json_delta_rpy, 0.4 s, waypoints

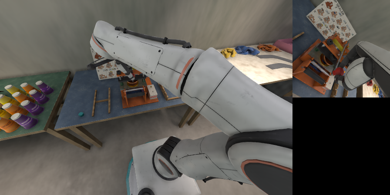R 498 96 296, 3 -33 -94, 100 -3 4, 11, tips 22 45 176, 22 90 177, 9 64 88, -15 61 80, -31 59 73. Base. Head -15 50. Camera 14 137 658, 62 -17 -77, -26 -97 0

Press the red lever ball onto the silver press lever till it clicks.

{"arm": {"position": {"x": -0.7, "y": -1.2, "z": -8.1}, "rotation": {"roll": 0.0, "pitch": 0.2, "yaw": 0.0}, "grip": 0.00, "thumb": {"thumb_x": 4.0, "thumb_y": 28.4, "thumb_z": -9.8}, "index": {"index_x": 4.3, "index_y": -27.2, "index_z": -9.3}, "middle": {"middle_x": -0.1, "middle_y": 0.2, "middle_z": 0.1}, "ring": {"ring_x": 0.4, "ring_y": -0.1, "ring_z": -0.1}, "little": {"little_x": 0.8, "little_y": -0.3, "little_z": 0.7}}, "base": {"forward": 0.0, "left": -0.1, "turn_left": 0.0}, "head": {"pan": 0.1, "tilt": -0.1}}
